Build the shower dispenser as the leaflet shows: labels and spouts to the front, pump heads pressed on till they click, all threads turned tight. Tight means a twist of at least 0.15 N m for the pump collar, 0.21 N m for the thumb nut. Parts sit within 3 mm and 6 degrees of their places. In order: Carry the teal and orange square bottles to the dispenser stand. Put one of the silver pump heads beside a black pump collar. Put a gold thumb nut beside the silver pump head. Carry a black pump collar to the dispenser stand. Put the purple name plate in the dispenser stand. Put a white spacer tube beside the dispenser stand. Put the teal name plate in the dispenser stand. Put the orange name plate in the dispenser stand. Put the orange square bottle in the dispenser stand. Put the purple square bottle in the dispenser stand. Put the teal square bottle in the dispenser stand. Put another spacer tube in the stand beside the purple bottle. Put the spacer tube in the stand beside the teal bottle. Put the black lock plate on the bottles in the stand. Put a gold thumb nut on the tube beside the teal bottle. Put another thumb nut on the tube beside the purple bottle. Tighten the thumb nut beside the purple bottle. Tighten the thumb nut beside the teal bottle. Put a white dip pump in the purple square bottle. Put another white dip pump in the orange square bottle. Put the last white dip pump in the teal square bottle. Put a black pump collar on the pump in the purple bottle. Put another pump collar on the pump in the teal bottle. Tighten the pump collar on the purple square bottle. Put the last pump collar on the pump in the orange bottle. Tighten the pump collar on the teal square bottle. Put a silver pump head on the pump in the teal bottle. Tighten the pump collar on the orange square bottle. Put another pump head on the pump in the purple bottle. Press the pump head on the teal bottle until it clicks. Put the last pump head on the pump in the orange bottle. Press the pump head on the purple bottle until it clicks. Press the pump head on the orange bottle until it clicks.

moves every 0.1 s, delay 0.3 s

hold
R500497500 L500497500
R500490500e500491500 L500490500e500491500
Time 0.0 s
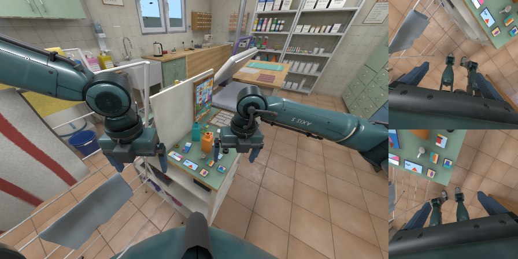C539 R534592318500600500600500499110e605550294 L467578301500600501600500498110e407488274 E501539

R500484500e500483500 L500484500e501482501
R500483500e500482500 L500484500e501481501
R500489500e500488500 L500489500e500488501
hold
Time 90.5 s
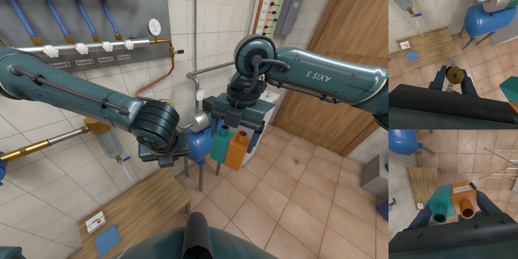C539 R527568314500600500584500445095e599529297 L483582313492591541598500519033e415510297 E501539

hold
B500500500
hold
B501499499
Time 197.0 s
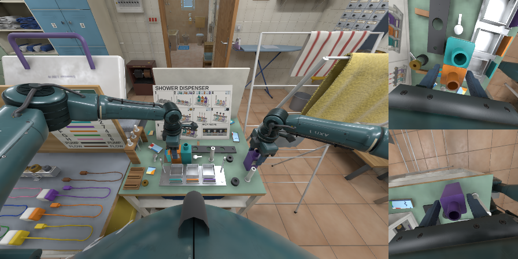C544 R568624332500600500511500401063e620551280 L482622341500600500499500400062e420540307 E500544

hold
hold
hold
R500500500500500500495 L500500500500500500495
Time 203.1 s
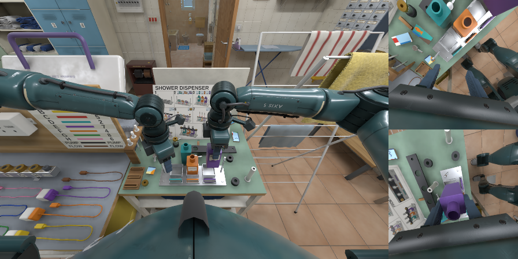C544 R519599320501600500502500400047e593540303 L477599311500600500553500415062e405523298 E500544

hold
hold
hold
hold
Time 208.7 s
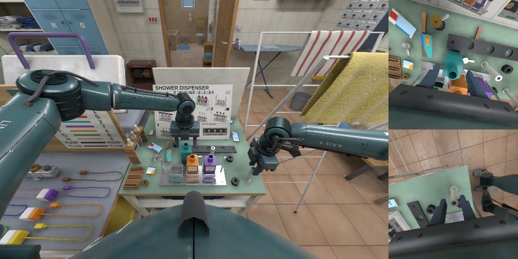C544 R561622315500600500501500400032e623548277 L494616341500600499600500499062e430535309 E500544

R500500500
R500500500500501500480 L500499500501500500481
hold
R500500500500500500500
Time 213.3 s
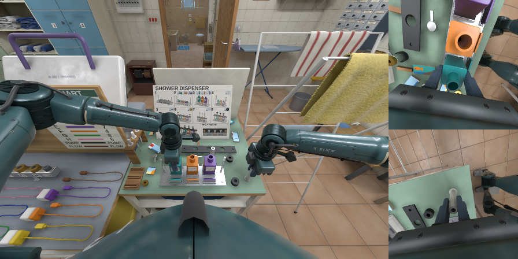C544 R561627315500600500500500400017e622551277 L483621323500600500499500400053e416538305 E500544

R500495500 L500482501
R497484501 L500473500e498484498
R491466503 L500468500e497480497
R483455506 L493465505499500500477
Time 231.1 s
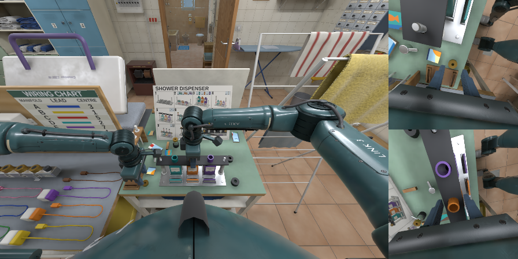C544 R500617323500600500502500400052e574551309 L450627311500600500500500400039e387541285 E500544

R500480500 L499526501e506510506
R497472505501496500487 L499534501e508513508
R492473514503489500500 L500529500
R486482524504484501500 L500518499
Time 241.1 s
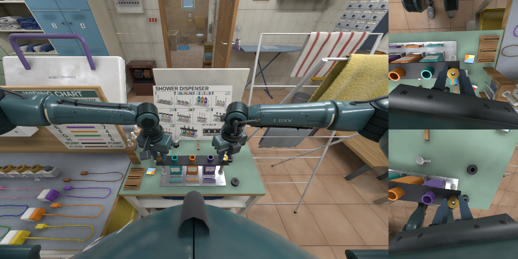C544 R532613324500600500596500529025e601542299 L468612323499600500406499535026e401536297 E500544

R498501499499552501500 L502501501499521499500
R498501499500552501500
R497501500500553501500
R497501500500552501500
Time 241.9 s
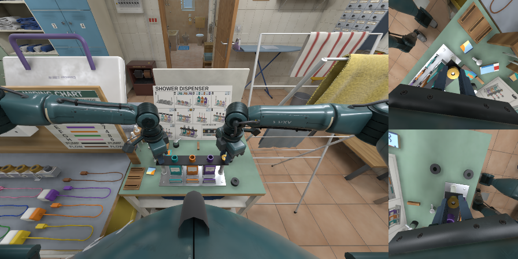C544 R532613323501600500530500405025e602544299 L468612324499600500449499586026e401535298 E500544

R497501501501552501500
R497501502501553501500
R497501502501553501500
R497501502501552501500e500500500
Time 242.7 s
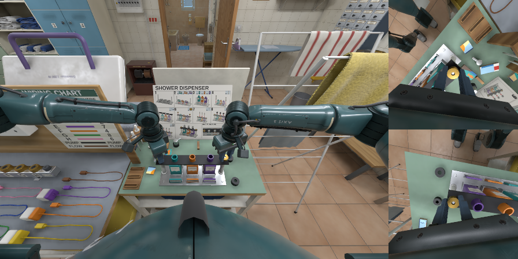C544 R532613323501600499405500469025e602545298 L468611324499600500449499586026e401535298 E500544

R499501503501553500500
R499501503501553500500
R500501502501553500500
R500501502501553500500e499502500
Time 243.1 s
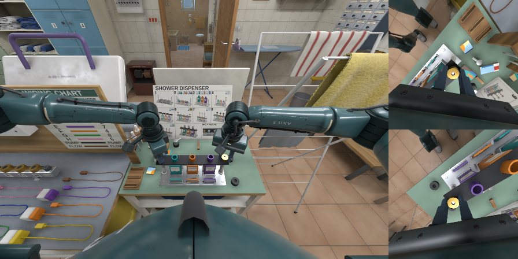C544 R532613323500600499410501544025e602547298 L468611324499600500449499586026e401535298 E500544

R500501502500552500500
R500501502500540500500
R500501501500520500500
hold
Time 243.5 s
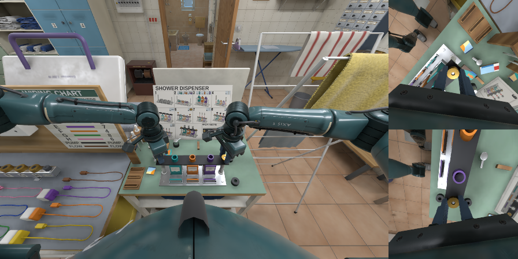C544 R532613323500600500459500591025e602549298 L468611323499600500449499586026e402535298 E500544

hold
R501501501500499500510 L502501500500500498510
L502501500500500498509
hold
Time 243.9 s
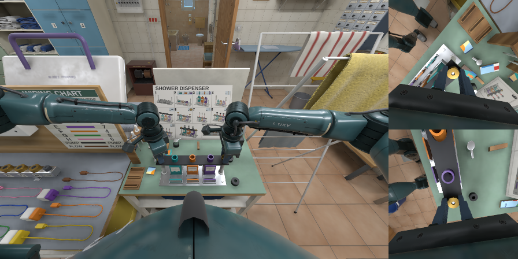C544 R531613323500600500495500600025e602550298 L468612323499600500449499586026e402535298 E500544

hold
R499499500500497500500 L500500500500497500500
R500500500500479500500 L500500501500479500500
R500500500500459500500 L500500501500459500500e500498500
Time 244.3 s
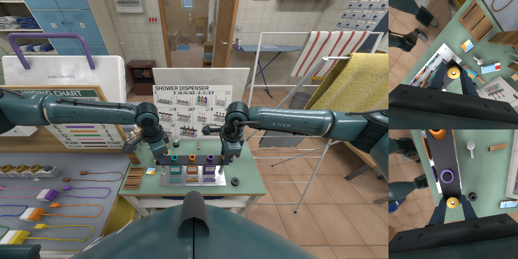C544 R532613323500600500494500600035e602550297 L468612323500600500449500586035e401535297 E500544

R500500500501450500500 L500500500500450501500
R500500500501449500500e498492502 L500500500500449501500
R500500500500448500500 L500500500500448500500
R499500500500448500500 L500500500500448500500e500498500
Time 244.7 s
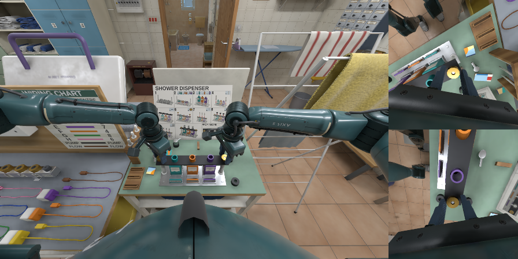C544 R532613323500600500455500589035e602549297 L468612324500600500419500558035e401535297 E500544

R500500500500448500500 L500500500500449501500
R500500500500448500500 L500499500500448501500
R500500500500449500500 L500500500501448500500e499500499
R500500500501449500500 L500500500501448500500
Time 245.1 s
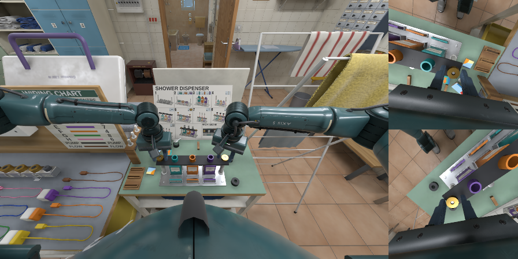C544 R532614323500600500405500532035e602547298 L468612324500600500401500485035e401536297 E500544

R500500500500448500500 L500500500500449500500
R500500500500448500500e500493501 L500500500500448501500e501499501
R500500500500448500500 L500500500500448501500
R500500500500448500500 L500500500500449500500
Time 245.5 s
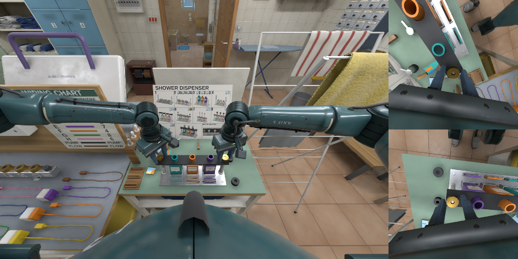C544 R532613323500600500410500457035e602546298 L468611324500600500441500420035e401535297 E500544

R500500500500449500500 L500500500500449500500e500500500
R500500500500449500500 L500500500500448500500
R500500500500448500500 L500500500500448501500
R500500500500448500500 L500500500500448501500e500498500
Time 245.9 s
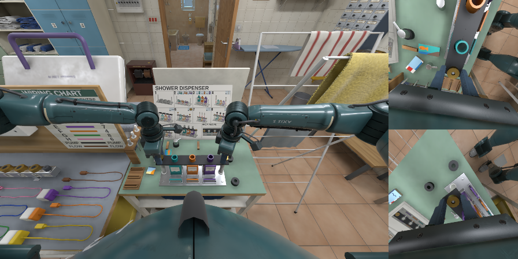C544 R532613323500600500467500406035e602544298 L468612324500600500514500401035e401536297 E500544

R500500500500449500500 L500500500501449500500
R500500500500448500500e501495500 L500500500501449500500
R500500500500448500500 L500499500500448500500
R500500500500449500500 L500500500500448500500
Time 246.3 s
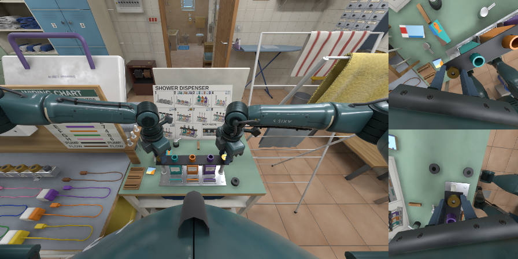C544 R532613323500600500534500406035e602543298 L468611324500600500573500432035e401535297 E500544

R500500500500449500500 L500500500500448500500e500499500
R500500500500448500500 L500500500500448500500
R500500500500448500500 L501500501500449501500
R500500500500448500500 L500501500500449501500e502499501
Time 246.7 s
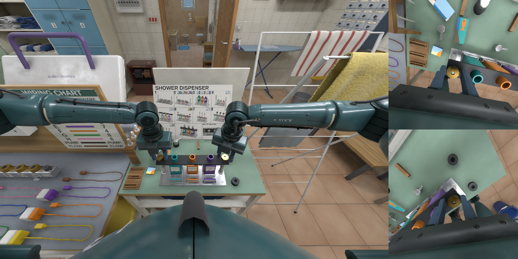C544 R532613323500600500594500465035e601542299 L468611324500600500599500513035e401536297 E500544

R500500500500448500500e500496500 L500500500501448500500
R500500500500452500500 L500499500501452500500
R500500500500470500500 L500499500500470500500
hold
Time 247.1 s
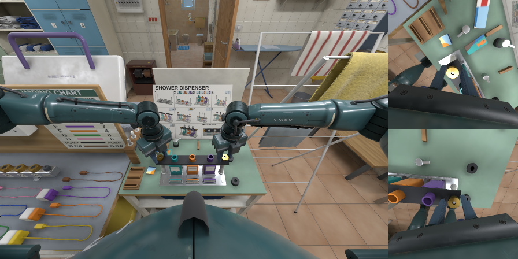C544 R532613323500600500591500541035e601541299 L468611324500600500562500579035e401535297 E500544

R500500500
R500500500500500500482 L500500500500500500481
hold
hold
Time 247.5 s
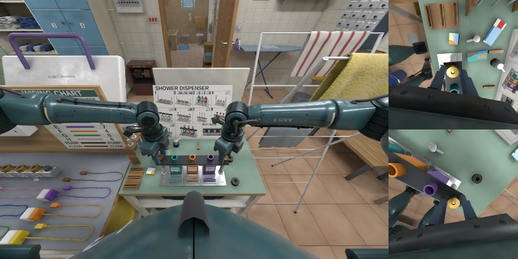C544 R532613323500600500570500571035e601541299 L468611324500600500530500596035e401535297 E500544

hold
R499500500500504500500 L500500501500504500500
R499500500500522500500 L500500501500522500500
R499500500500542500500 L500501501500541499500
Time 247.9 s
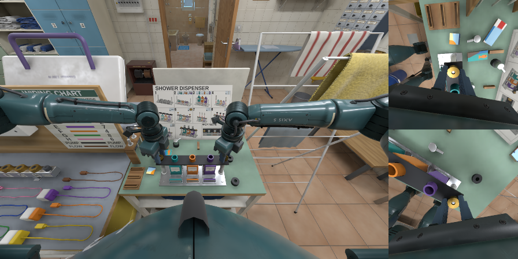C544 R532613323500600500570500571025e601541299 L468611324500600500529500596027e401535297 E500544

R499500500500551500500 L500501501500550499500
R499500500500553500500e500499501 L500500501500553499500e500498500
R499500499500553500500 L501500502500553499500
R499500499500554500500 L501501502500553499500
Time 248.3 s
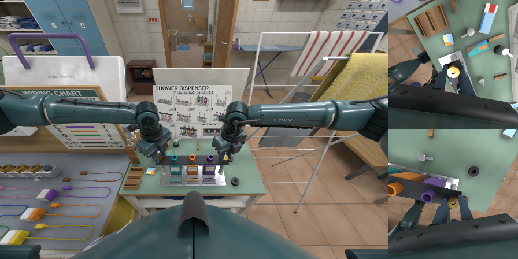C544 R532613323500600500593500537025e601541299 L468611323500600500565500576027e401536297 E500544

R498500499500554500500 L501501502500552499500
R498500499500553501500 L501501502500552499500e502497501
R497500500500553501500 L501501502500553499500
R497500500500553501500 L501501502500553499500
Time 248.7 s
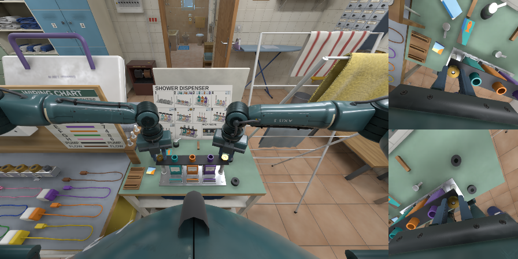C544 R532613323500600500591500459025e601542299 L468611323500600500600500508026e401536297 E500544

R497500500500553501500e500502500 L502501502500553498500
R497500500500554501500 L502501502499553498500
R497500501500554501500 L502501501499553499500e502499501
R497500501500553501500 L502500501499553499500
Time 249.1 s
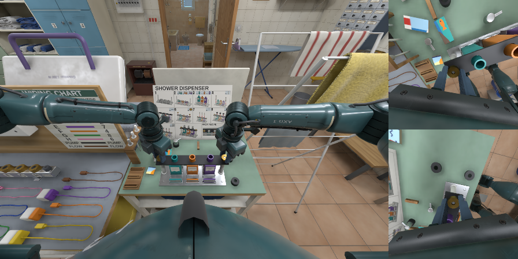C544 R532613323501600500535500406025e602543299 L468611324499600500577501436026e401535298 E500544

R497500501501553501500e500500500 L502500501499553498500
R497500502501553501500 L502500501499553498500
R497500502501553501500 L502500501499552499500
R497500502501553501500 L502500501499552499500e502498501
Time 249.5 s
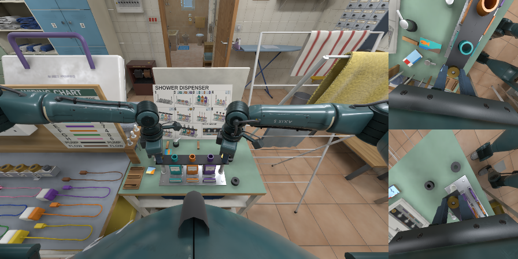C544 R532613323501600500458500409025e602544298 L468611324499600500509500400026e401535297 E500544

R498500502501554501500 L502500501499553499500
R498500503501554500500 L502500500499553499500
R498500503501554500500 L502500500499553499500
R499500503501553500500e500501500 L502500500499553500500e501499501
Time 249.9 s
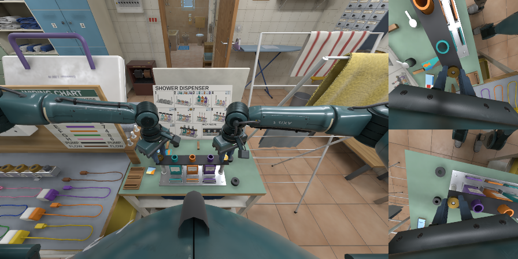C544 R532613323501600499406500466025e602545298 L468611324500600500437500422026e401535297 E500544

R499500503501553500500 L501500500499553500500
R499500503501554500500 L501500500499553499500
R500500502501554500500 L501500500499553499500e500498500
R500500502501553500500 L501500500499552500500
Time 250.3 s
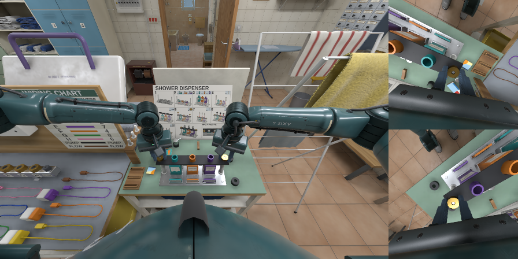C544 R532613323500600499406501534025e602547298 L468611324500600500402500480026e401535297 E500544

R500500502500553500500 L501500500499552499500
R500500502500550500500e500501500 L501500500499548499500
R500500501500531499500 L500500500500530499500
R501500501500511500500 L500500500500511499500
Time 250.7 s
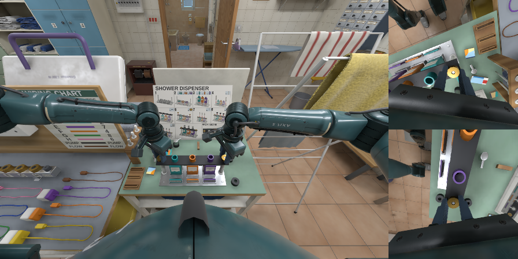C544 R531614323500600500468500595025e602549297 L468612324499600500423500563026e402535298 E500544

hold
hold
R501500501500500499510 L500500500499499500510
L500500500499500500508
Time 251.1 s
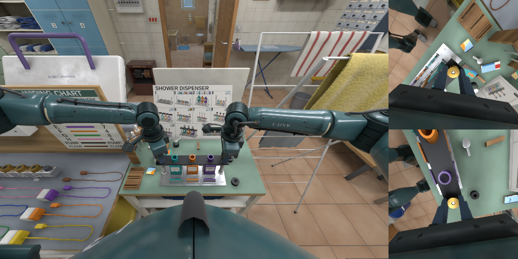C544 R531614323500600500506500600025e602550297 L468612324500600500451500587026e401535297 E500544

R500500500500499500500
hold
R500500500500496500500 L500500500500496500500
R500500500500479500500 L500501500500478500500e500498500
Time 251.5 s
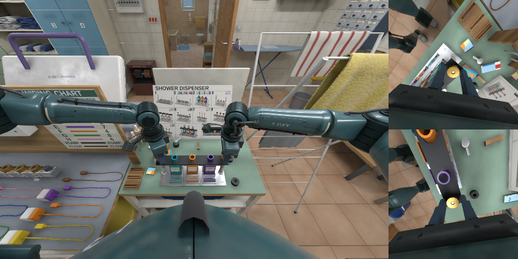C544 R532614323500600500506500600035e602549297 L468612324500600500451500587034e401535297 E500544

R500500500500459500500 L500501500501459500500
R500500500500450500500 L500500500501450500500
R500500500500449500500 L500499500500449500500e500499500
R499500500500448500500 L500500500500448500500
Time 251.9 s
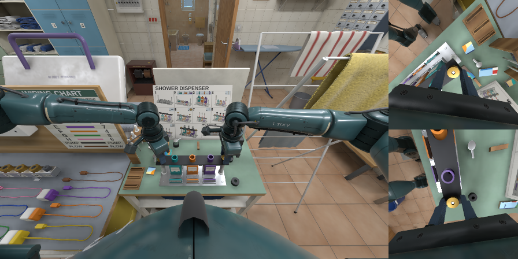C544 R532614323500600500484500599035e602549297 L468612324500600500432500574034e401535297 E500544

R499500500500448500500 L500500500500448501500
R500500500500448500500 L500500500500448501500e500499500
R501500500500449500500e502494500 L500500501500449500500
R501500500500449500500 L500500500500449500500
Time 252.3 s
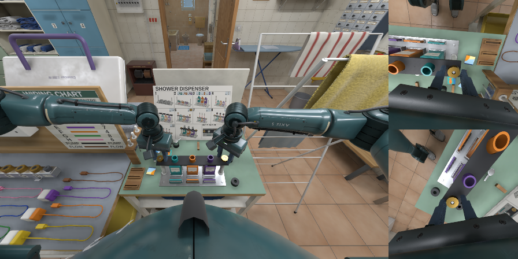C544 R531614323500600500419501559035e602548298 L468612324500600500400500505034e401536297 E500544

R500499500500448501500 L500500500500448501500
R499500500500448501500 L500500500500448501500e502498501
R500500500500449500500 L501500500501449501500
R500500500501449500500 L500500500501449500500
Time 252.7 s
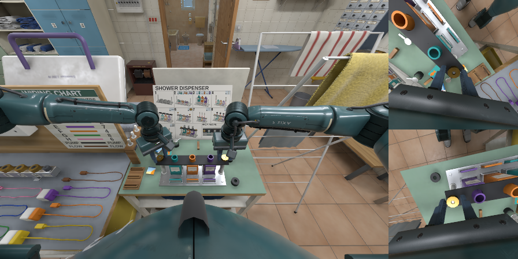C544 R532613323500600500401500486035e602546298 L468612324500600500425500434034e401535297 E500544

R500500500501448500500e500496500 L500500500500448500500
R500500500500448500500 L500500500500448500500
R500500500500449500500 L500500500500449500500
R500501500500449500500 L499500500500449500500e501500500
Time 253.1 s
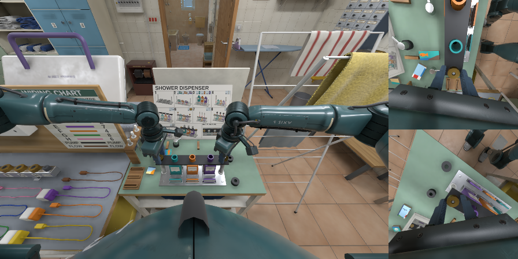C544 R532613323500600500440500420035e602545298 L468611324500600500493500400034e401535297 E500544

R500500500500448500500e499495501 L500500500500448501500
R500500500500448500500 L501500499500448501500
R500499500500448500500 L500500500500448500500
R500500500500449500500 L499500500500449500500e499500499
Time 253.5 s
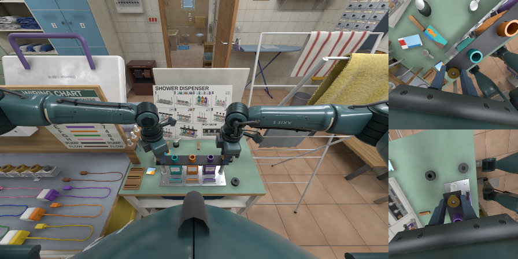C544 R532614323500600500513500401035e602544298 L468612324500600500565500424034e401536297 E500544

R500500500500449500500 L500500500500449500500
R500500500500448500500e499494501 L501500500501449501500
R500500500500448500500 L500500500501448501500
R499500500501449500500 L500500500500448500500e500499500
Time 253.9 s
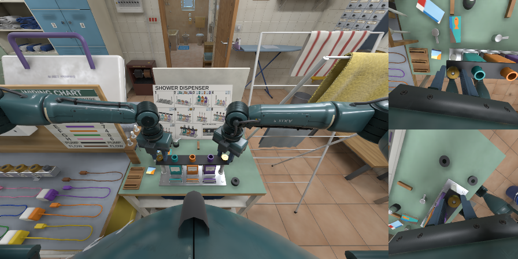C544 R532613323500600500572500431035e602543298 L468611324500600500598500482034e401535297 E500544

R500500500500448500500 L500500500500448500500
R500500500500448500500 L500500500500448500500
R500500500500452500500 L500500500500452500500
R500500500500470500500 L500500500500470500500e500498500
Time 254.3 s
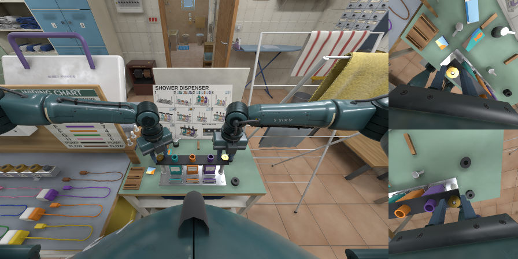C544 R531613323500600500599500511035e601541299 L468611324500600500577500564034e401536297 E500544

R500500500500489500500 L500500500
L500500500501499500500
R500500500500500500482 L500500500500500500482
L500500500500500500500
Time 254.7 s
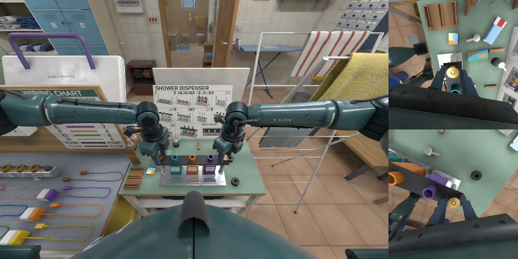C544 R532613323500600500578500562035e601541299 L468612324500600499532500595034e401536297 E500544

hold
hold
R499500500500504500500 L500500501500504500500
R499500500500522500500 L500500501500522500500
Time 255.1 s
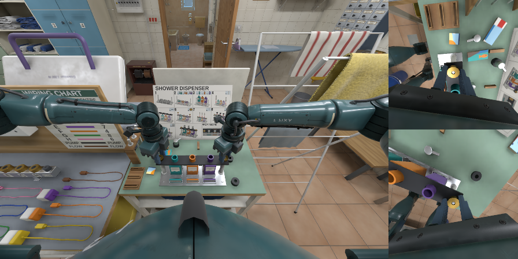C544 R532614323500600500578500563026e601541299 L468612324500600500531500595027e401536297 E500544

R499500500500541500490 L500500501500541500500
R499500500500550500500 L500500501500550499500
R499500499500552500500e501501500 L500500501500551499500e500498500
R499500499500553500500 L501500502500552499500
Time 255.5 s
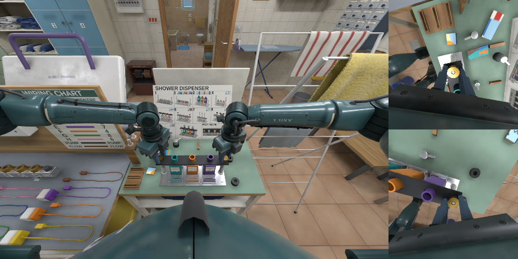C544 R532614323500600500590500544025e601541299 L468612323500600500551501586027e401536297 E500544

R498500499500552500500 L501500502500552499500
R498500499500552500500 L501500502500553499500e502499501
R498500499500553501500 L501500502500553499500
R497500500500553501500e498501501 L501500502500553499500
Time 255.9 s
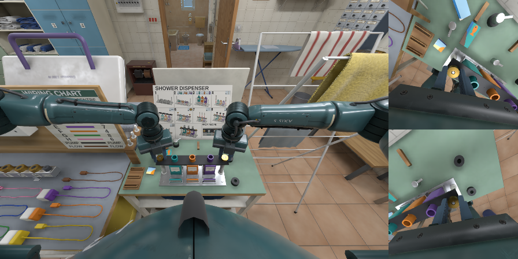C544 R532614323500600500595500469025e602542299 L468612323500600500596500526027e401536297 E500544

R497500500499552501500 L501500502500552499500
R497500500500552501500 L502500502500552498500
R497500500500553501500 L502500502499552498500e500498500
R497500501500552501500 L502500501499552499500
